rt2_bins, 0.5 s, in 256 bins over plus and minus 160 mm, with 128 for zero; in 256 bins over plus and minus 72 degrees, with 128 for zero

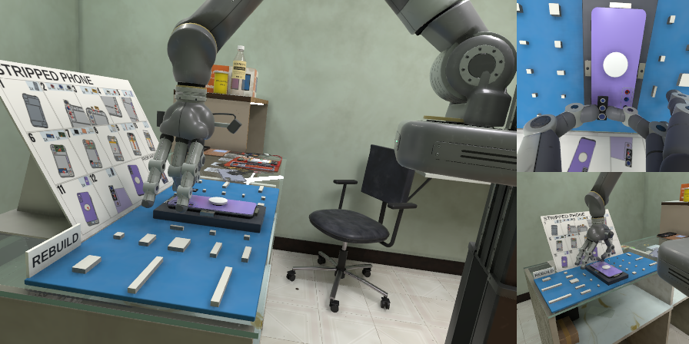R 550 199 55, 0 0 -100, -26 97 0, 10, tips 0 -18 158, 30 111 168, 0 15 160, -30 111 167. Base. Camera 192 749 240, 34 -92 -21, -93 -37 10

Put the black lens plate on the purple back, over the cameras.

0 114 157 126 128 128 128 255 128 128 128 128 128 128 128 128 128 128 128 128 128 128 128
